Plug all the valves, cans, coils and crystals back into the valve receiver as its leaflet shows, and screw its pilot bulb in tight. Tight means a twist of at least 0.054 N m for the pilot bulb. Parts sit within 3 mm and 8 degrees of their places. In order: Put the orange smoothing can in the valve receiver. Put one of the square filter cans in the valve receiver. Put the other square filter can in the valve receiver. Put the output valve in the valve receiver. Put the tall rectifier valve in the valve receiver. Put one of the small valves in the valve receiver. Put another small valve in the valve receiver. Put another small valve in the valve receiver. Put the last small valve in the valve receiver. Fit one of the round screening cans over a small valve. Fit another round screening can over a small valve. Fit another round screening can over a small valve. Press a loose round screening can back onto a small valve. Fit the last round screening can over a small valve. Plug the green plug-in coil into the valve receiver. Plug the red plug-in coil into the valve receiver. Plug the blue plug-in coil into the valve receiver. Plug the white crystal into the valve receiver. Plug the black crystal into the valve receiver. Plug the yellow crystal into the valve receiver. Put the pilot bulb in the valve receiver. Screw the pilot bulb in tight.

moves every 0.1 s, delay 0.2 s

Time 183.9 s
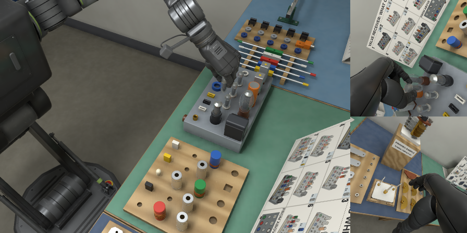C550 R419640276500600500572500431096t515488623i521606624m504606625r487607622l472604602e326614281 L537656417525594523433500574007t516469624i515439625m506455563r490457556l478458551e477607495

L524500542t499491497i501510497e489510519
L525501543e490510516
L524498542
L524499543
L523498542t501489497i502512496
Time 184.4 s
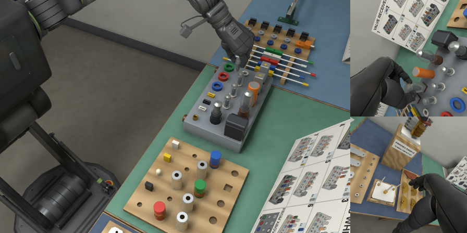C550 R419641276500600500572500431096t515488623i521606624m504606625r487607622l472604602e326615281 L549657438525594523433500574007t514469624i515439625m506455563r490457556l478458551e471612504

L523500541t501491498i501510497
L521505536t501490498i502511497
L517512529t501487497i502513496
L511520517t502485496i503515495
L504527507t502483494i503517493e500503501
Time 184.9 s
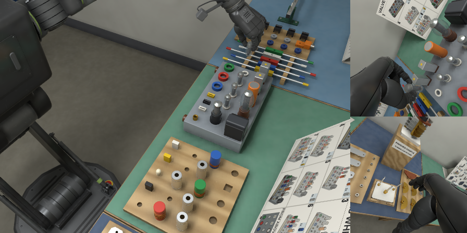C550 R419641276500600500572500431096t515488623i521606624m504606625r487607622l472604602e326615281 L560659457525594523433500574007t514469624i516439625m506455563r490457556l478458551e469616507

L500527501t501490497i501511496r500499499
L498524500t501492498i500509497
L498522499
L499518499
L500513499t501491497
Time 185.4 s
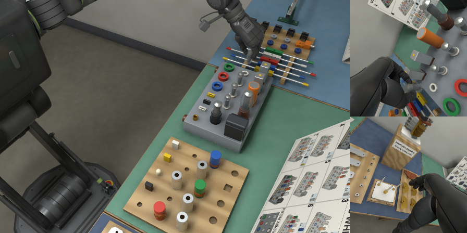C550 R419641276500600500572500431096t515488623i521606624m504606625r487607622l472604602e326614281 L561672458525594523433500574007t515469624i515439625m506455563r490457555l478458551e469618507

L500509500
L499505500
hold
hold
hold
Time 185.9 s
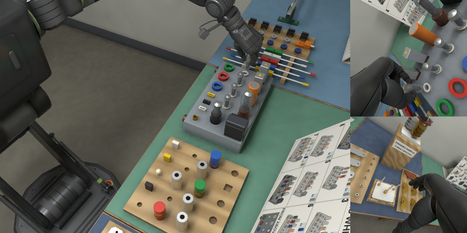C550 R419641276500600500572500431096t515488623i521606624m504606625r487607622l472604602e326614281 L561676458525594523433500574007t515469624i515439625m506455563r490457555l478458551e470619507

hold
hold
L499498498
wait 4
L499501500
L498503499
L498505499
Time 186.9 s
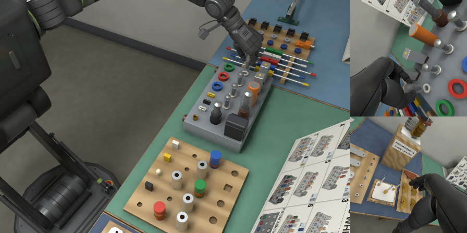C550 R419641276500600500572500431096t515488623i521606624m504606625r487607622l472604602e326614281 L561676458525594523433500574007t515469624i515439625m506455563r490457555l478458551e470618507

L498505499
L499504500t502491498
L499503500
L499502500
hold
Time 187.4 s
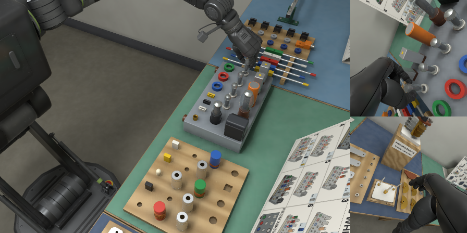C550 R419641276500600500572500431096t515488623i521606624m504606625r487607622l472604602e326614281 L560679458525594523433500574007t515469624i515439625m506455563r490457555l478458551e470619507

L499501500
L499502500
L499503500
hold
L500503500t501490497i502510497
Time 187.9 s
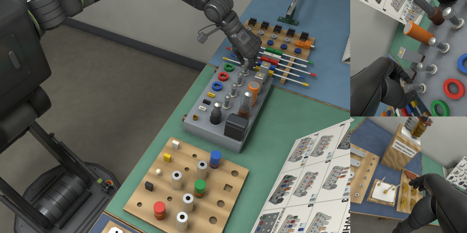C550 R419641276500600500572500431096t515488623i521606624m504606625r487607622l472604602e326614281 L560680458525594523433500574007t516469624i515439625m506455563r490457555l478458551e470619507

L500504500t501487496i502513496
L500504500t501485495i502515495
L500505501t502484495i503517494
L500506501t502482494i503519493
L500506501t503480493i504521491
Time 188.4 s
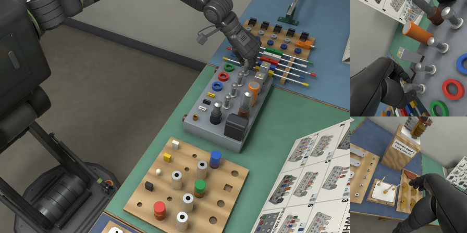C550 R419641276500600500572500431096t515488623i521606624m504606625r487607622l472604602e326614281 L560681457526594523433500574006t515468623i515439625m506455563r490457555l478458551e470619507

L500507501
L500508501i504521492
L500508502
L500508502
L500508502
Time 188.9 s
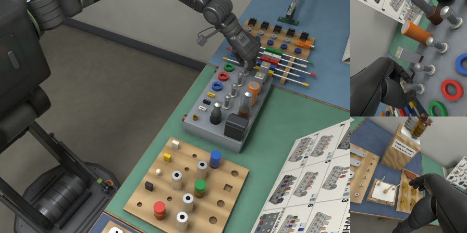C550 R419641276500600500572500431096t515488623i521606624m504606625r487607622l472604602e326614281 L560682457526594523433501574005t514467623i518440625m506455563r490457555l478458551e470620507

L500509501
L501500500500500500500
L501500501500500501500t506480493
hold
hold
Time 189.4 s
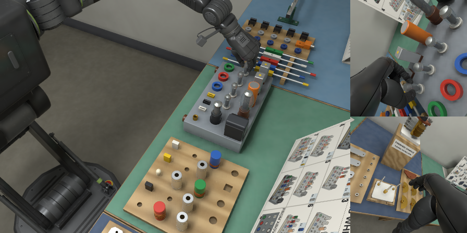C550 R419641276500600500572500431096t515488623i521606624m504606625r487607622l472604602e326614281 L560682457526594522433501574005t514467623i518440625m506455563r490457555l478458551e470620507

hold
hold
L499500501
L499499501
L500498501t506480493
L500497501t506483494i500517493
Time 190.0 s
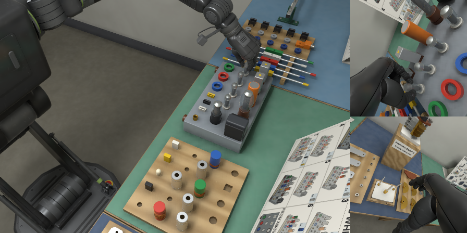C550 R419641276500600500572500431096t515488623i521606624m504606625r487607622l472604602e326614281 L560682457525594522433501574005t515467623i518440625m506455563r490457555l478458551e470620507

L500497500501500500500t505490497i499511496m500500499
Lt504492498i499508497
Lt503489497i501510497
Lt503486496i502512496
Lt502484495i502514495
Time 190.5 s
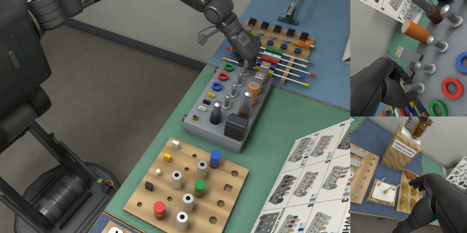C550 R419641276500600500572500431096t515488623i521606624m504606625r487607622l472604602e326614281 L560681458525594523433500574006t517469624i516440625m506455562r490457555l478458551e470620507

Lt503482494i503517494m500500501
Lt502480493i503519493
Lt502479492i503520492
L499498500t502478492i504520492
hold
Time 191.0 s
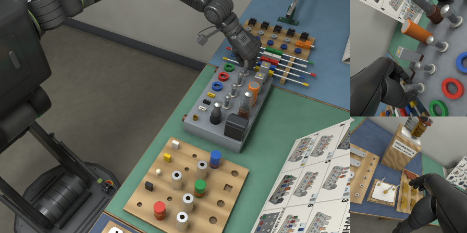C550 R419641276500600500572500431096t515488623i521606624m504606625r487607622l472604602e326614281 L560681458525594523433500574005t518468624i516440625m506455563r490457555l478458551e470620507

hold
Lt500489497i500511496
Lt499500500i498501500
Lt499501500i498499500
Lt500502500i499499500
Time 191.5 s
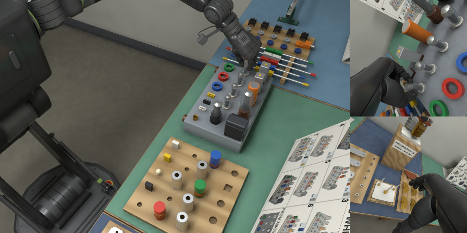C550 R419641276500600500572500431096t515488623i521606624m504606625r487607622l472604602e326614281 L560681458525594523433500574006t518468624i517439626m506455563r490457555l478458551e470620507

Lt500502499i499499499
Lt500503499i499498499
Lt499506500i499493499m500502503r500502504l500502503
Lt498505501m500501503l500501503
Lt498503501i500495500m500501507r500502507l500501503
Lm500500506r500500504l501502504
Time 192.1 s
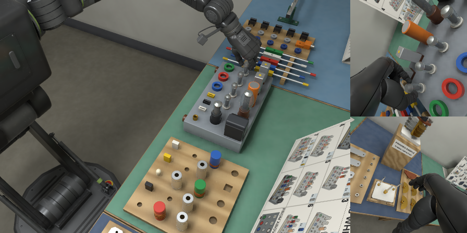C550 R419641276500600500572500431096t515488623i521606624m504606625r487607622l472604602e326614281 L560681458525594523433500574014t517474624i515434625m506456564r490458557l478459552e470620507

Li500500501m500500504r500500504
Lm500500502r500500502l501501503
L499497499m500500502r500500502
L500493499r500500502l500500502
L500488499m500500502
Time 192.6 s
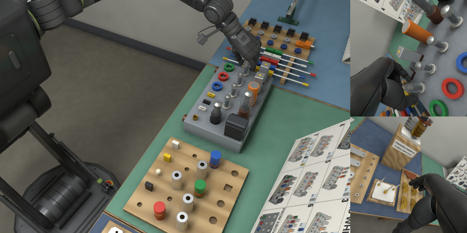C550 R419641276500600500572500431096t515488623i521606624m504606625r487607622l472604602e326614281 L560681458525594523433500574017t516476624i515430626m506457571r490459564l479461557e470620507

L500484500m500500502r500501501l500500502
L499480500r500501501
L500476500
L500474499m500499501
L500474499
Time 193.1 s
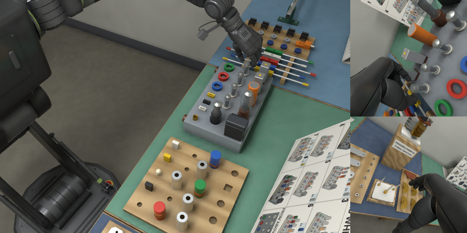C550 R419641276500600500572500431096t515488623i521606624m504606625r487607622l472604602e326614281 L560674458525594523433500574017t516476624i515431626m506457573r490460566l478461559e469619508

L499476499
L499480500
L499485500
L499492500
hold
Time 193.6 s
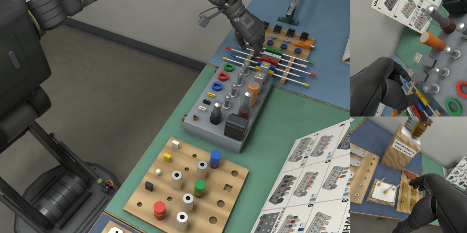C550 R419641276500600500572500431096t515488623i521606624m504606625r487607622l472604602e326614281 L560664458525594523433500574017t516476624i515431626m506456574r490460566l478461560e469617508

hold
L497498493499498500500t499502500i500498500
L493498486498497501500t499504500i500496500
L489498478498495501500
L487499475498493501500e503494495
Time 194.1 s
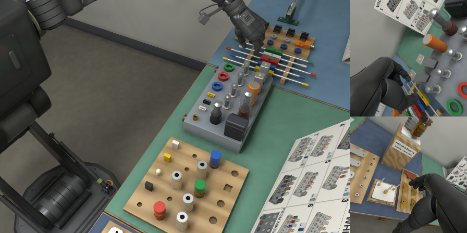C550 R419641276500600500572500431096t515488623i521606624m504606625r487607622l472604602e326614281 L559662455524594522432500573020t515477624i515429626m506456574r490460566l478461560e469617507

L486499469497492501500t500501500e506492492
L485498465496491502500
L483499461496490502500
L481501458496489502500
L481500457496489502500
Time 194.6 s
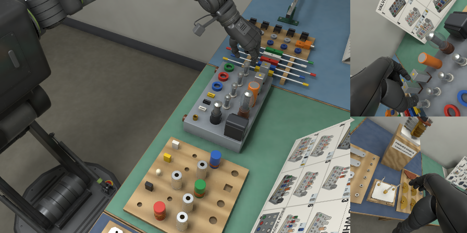C550 R419641276500600500572500431096t515488623i521606624m504606625r487607622l472604602e326613281 L552662440519596520422502563023t515480624i515427626m506456574r490460566l478461560e473614503

L480499456495488502500e513489477
L481499457495488502500e513488474
L482498458495488502500e513488472
L481497457496489502500
L480497456496489502500
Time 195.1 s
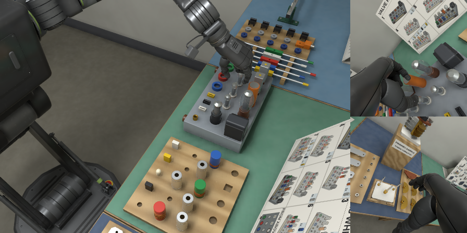C550 R419641276500600500572500431096t515488623i521606624m504606625r487607622l472604602e326615281 L543663418512598516411504546023t515480624i515427626m506456574r490460566l478461560e479609491

L479499455496489502500
L480499456495488502500
L480499457495488502500e510491461
L480500458495488502500e508491460
L480499458496489502500
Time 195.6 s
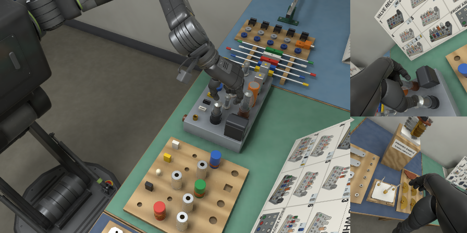C550 R419641276500600500572500431096t515488623i521606624m504606625r487607622l472604602e326614281 L533662396506599511404503527023t515480624i515427626m506456574r490460566l478461560e485605474

L480501459496489502500
L479498459496489502500
L479498460495488502500
L484498468495488502500e499497465
L489501477495488502500
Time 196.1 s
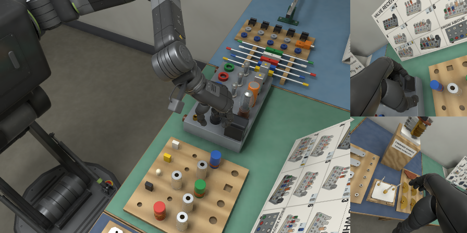C550 R419641275500600500572500431096t515488623i521606624m504606625r487607622l472604602e326614281 L523662375502600504400501508023t515480624i515427626m506456574r490460566l478461560e487604453

L491507480497492501500
L490517479
L492524484
L495528492
L499526499
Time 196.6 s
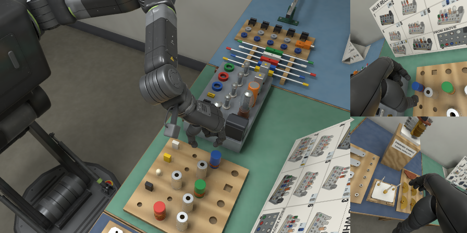C550 R419641275500600500572500431096t515488623i521606624m504606625r487607622l472604602e326614281 L518668363499600500400499497023t515480624i515427626m506456574r490460566l478461560e487606441

L500522501e501509497
L500516502e500505497
L500511501
L500506501
hold
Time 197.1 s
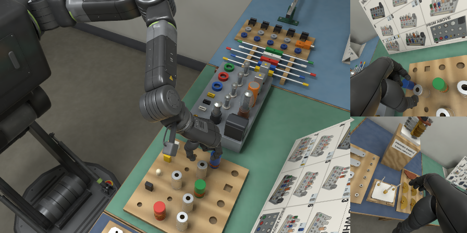C550 R419641276500600500572500431096t515488623i521606624m504606625r487607622l472604602e326614281 L518679363500600500400500497023t515480624i515427626m506456574r490460566l478461560e487611439

hold
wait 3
L500499503
hold
hold
hold
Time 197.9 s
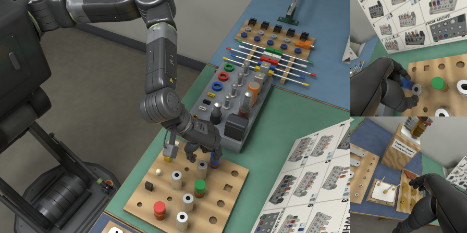C550 R419641275500600500572500431096t515488623i521606624m504606625r487607622l472604602e326614281 L518679363500600500400500497023t515480624i515427626m506456574r490460566l478461560e488611439

L499503501
L499508501
L499513501
L499514501
L499515501
L500515501
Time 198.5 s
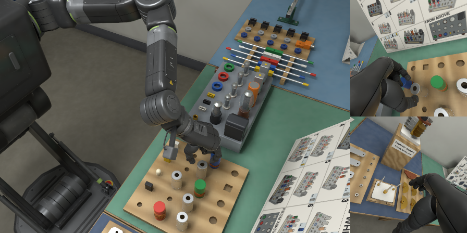C550 R419641275500600500572500431096t515488623i521606624m504606625r487607622l472604602e326614281 L518683363500600500400500497023t515480624i515427626m506456574r490460566l478461560e488613439

L500513502
L500509501
L499505501
hold
hold
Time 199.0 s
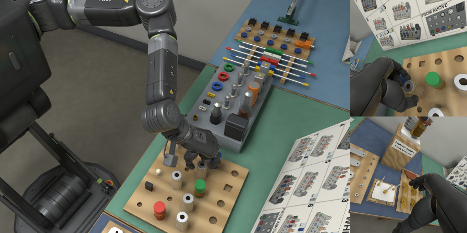C550 R419641275500600500572500431096t515488623i521606624m504606625r487607622l472604602e326614281 L517689363500600500400500497023t515480624i515427626m506456574r490460566l478461560e488617438

hold
L501499502t500495500i500507500
L502499502
Lt500495500i500507500
Lt500496500i500507500
Lt500496500i500507500
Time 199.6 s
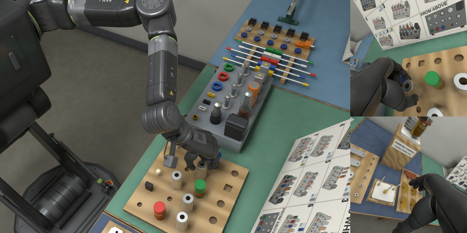C550 R419641275500600500572500431096t515488623i521606624m504606625r487607622l472604602e326614281 L518690363500600500400500497016t515476624i515432626m506456574r490460566l478461560e488617438

Lt500497499i500506498
Lt501488497i502513496m500500498r500500498l501500498
Lt502479493i503520492m500500497r500500497
Lt503476492i504521492l501500497
Lt503476493i504522492m500500497r500500497l501500497
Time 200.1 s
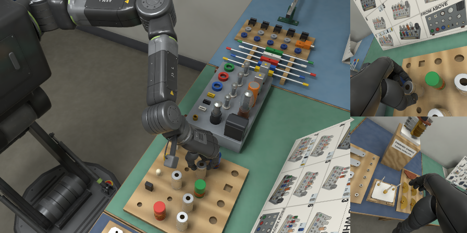C550 R419641275500600500572500431096t515488623i521606624m504606625r487607622l472604602e326614281 L518690363500600500400500497013t515475624i515437625m507456573r490460565l479461559e488617438

Lm500500497r500500497
Lm500500497l500500498
Lt503484496i502516495m500500497r500500497l500500498
Lt502490498i500510497m500500497l500500498
Lm500500497r500499497l500499498
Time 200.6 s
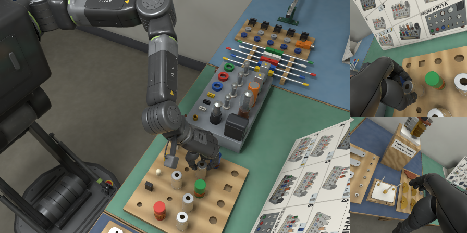C550 R419641275500600500572500431096t515488623i521606624m504606625r487607622l472604602e326614281 L518690363500600500400500497011t514473624i516437626m507456569r490460561l479461555e488617438

L500497501m500500497l500499498
L500494501m500500497r500499498
L500490501
L499487501m500499498r500499499l500499499e499491500
L499484501
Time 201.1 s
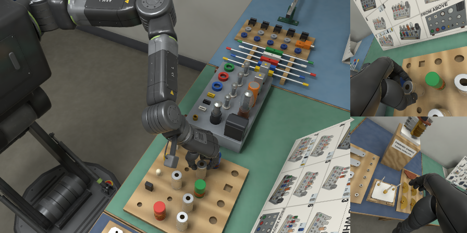C550 R419641275500600500572500431096t515488623i521606624m504606625r487607622l472604602e326614281 L518688363500600500400500497013t514474624i515437626m507456564r490459557l479460552e488616438

L499480500
L500476501r499499499l500499499
L500472502
L500468502
L500466502e497482503
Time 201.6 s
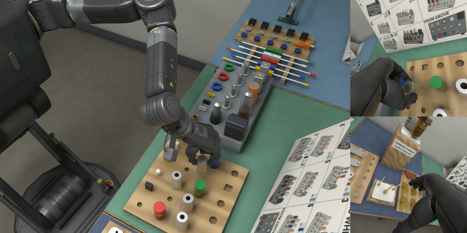C550 R419641275500600500572500431096t515488623i521606624m504606625r487607622l472604602e326614281 L518680362500600500400500497013t514474624i515437626m507455563r490458556l478458551e488611439

L501463502e496480503
L502459504
L505462513500499500500
L511468527500497500500
L516481540500496500500
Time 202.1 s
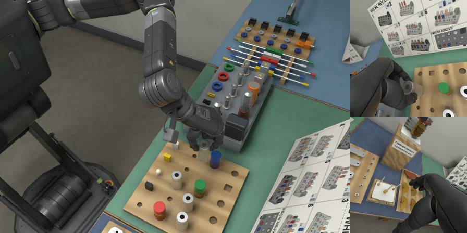C550 R419641275500600500572500431096t515488623i521606624m504606625r487607622l472604602e326614281 L518662363500600500400500497013t514474624i515437626m507455563r490458556l478458551e486602442

L518491546500495500500e501496537
L519496547500495500500e500499537
L520497546500495500500e499500536
L521498546500495500500e498504535
L521497546500495500500t503488497r500499500e497504534
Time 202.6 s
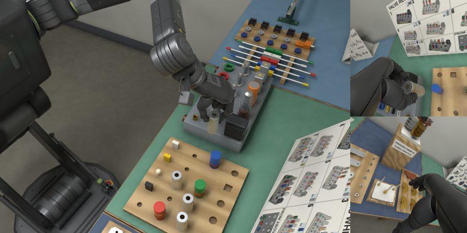C550 R419641276500600500572500431096t515488623i521606624m504606625r487607622l472604602e326614281 L527655382500600500401500489013t514474624i515437626m507455563r490458556l478458551e486601460

L521499547500495500500e496506533
L520498545500495500500e494505532
L521499546500495500500e493506531
L521499546500495500500e493506528
L521499547501495500500e492506528
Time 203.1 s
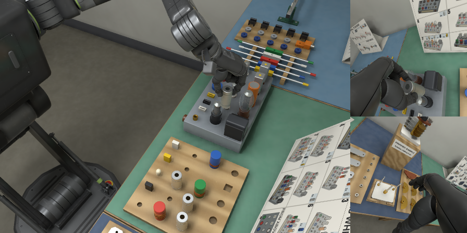C550 R419641276500600500572500431096t515488623i521606624m504606625r487607622l472604602e326614281 L537655404500600499402500481013t516474624i515436626m507455563r490457556l478458551e484603476

L519500546501495500500e492507526
L519500546500495500500e491507525
L519500547500495499500e491507524
L519499547500495499500e491507522
L519498545500496500500e492506519
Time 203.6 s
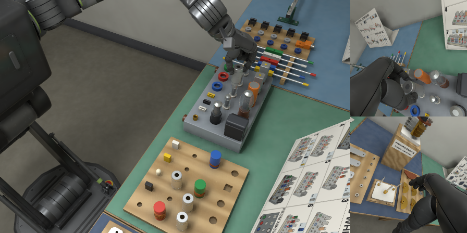C550 R419641276500600500572500431096t515488623i521606624m504606625r487607622l472604602e326614281 L547655427499600499404499473013t516474624i515436626m507455563r490457556l478458551e480607488

L518499542500496500500t501489497e493506515
L516499538500496500500e494505512
L514501534500496499500e495505510
L512500529500496499500
L510503525501496500500
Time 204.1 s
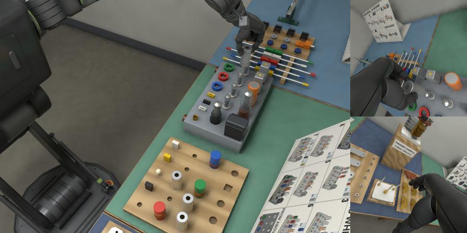C550 R419641276500600500572500431096t515488623i521606624m504606625r487607622l472604602e326614281 L556655447499600499406499466013t516474624i515436626m507455563r490457556l478458551e477610496

L509509520
L506514513
L503516506500500499500
L501514501
L499512500
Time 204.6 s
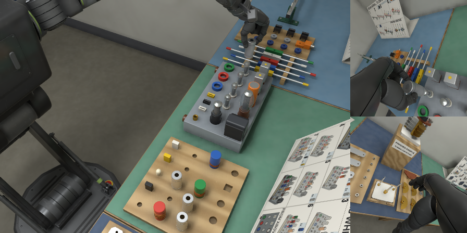C550 R419641276500600500572500431096t515488623i521606624m504606625r487607622l472604602e326614281 L561660458499600500407499462013t516474624i515436626m507455563r490457556l478458551e476612498

L499508499
Lt500489497
hold
hold
hold
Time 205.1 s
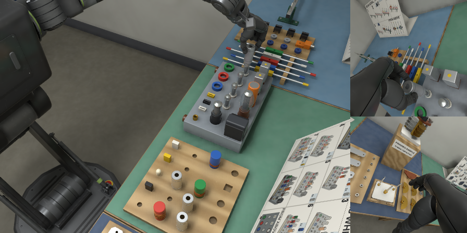C550 R419641276500600500572500431096t515488623i521606624m504606625r487607622l472604602e326614281 L561664457500600500407500463013t515473624i515436626m507455563r490457556l478458551e476613498

hold
hold
L498498499
hold
hold
hold
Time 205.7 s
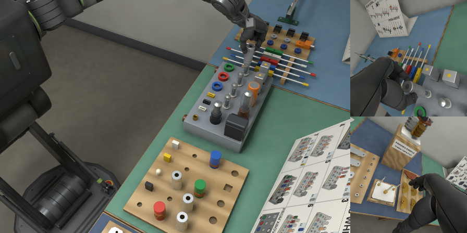C550 R419641276500600500572500431096t515488623i521606624m504606625r487607622l472604602e326614281 L561664457500600500407500463013t514473624i515436626m507455563r490457556l478458551e476613498

L500500500
L500501500
L500502501
L500502501
L500503501
L500504500
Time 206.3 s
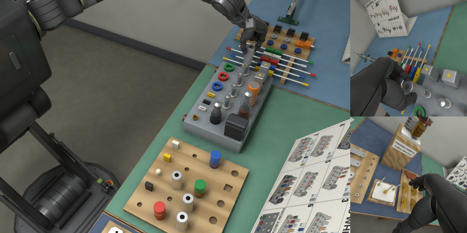C550 R419641276500600500572500431096t515488623i521606624m504606625r487607622l472604602e326614281 L561665457500600500407500463013t514473624i515436626m507455563r490457556l478458551e476614498

L500505500
L500505500
L499505500
L499505500
L499506500
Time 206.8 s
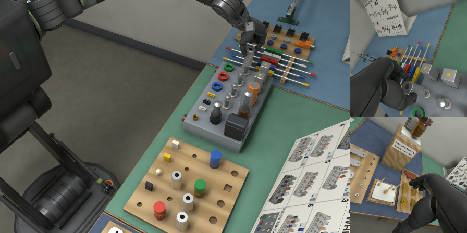C550 R419641276500600500572500431096t515488623i521606624m504606625r487607622l472604602e326614281 L561668457500600500407500463013t514473624i515436626m507455563r490457556l478458551e476614498

L499505500
L499505500
L500505500t503489498
L500505500
L500505500
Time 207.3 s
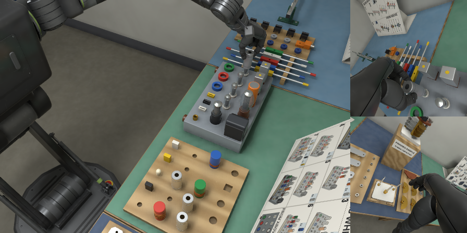C550 R419641276500600500572500431096t515488623i521606624m504606625r487607622l472604602e326614281 L561671457500600500407500463013t514473624i515436626m507455563r490457556l478458551e476615498

L499505500
L499506500
L499505500
L499505500e500498499
L499504500
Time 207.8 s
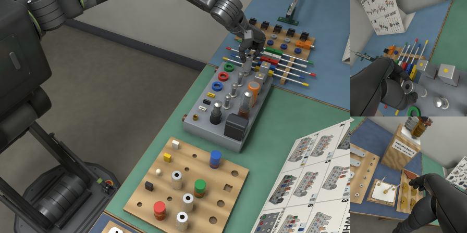C550 R419641276500600500572500431096t515488623i521606624m504606625r487607622l472604602e326614281 L561674457500600500407500463013t516474624i515436626m507455563r490457556l478458551e477616497

L499504500
L499504500t500489497
L499504500
L499502500
L499502500
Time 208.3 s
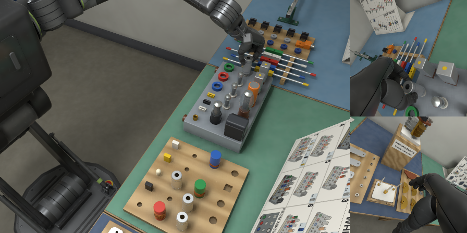C550 R419641276500600500572500431096t515488623i521606624m504606625r487607622l472604602e326614281 L561677457500600500407500463013t515473624i515436626m507455563r490457556l478458551e477616497

L499502500
L499502500
L500502500
L500502500
L500502500
